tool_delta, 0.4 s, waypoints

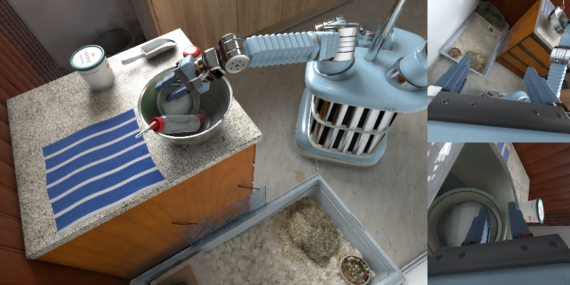R -192 555 511, -88 46 -7, -46 -85 24, 34. L 766 445 479, -75 56 -36, -62 -39 68, 94. Camera 1402, -8 85 51, 100 10 0

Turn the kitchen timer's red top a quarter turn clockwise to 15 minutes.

R517521452500500506507 L500500500500500500500
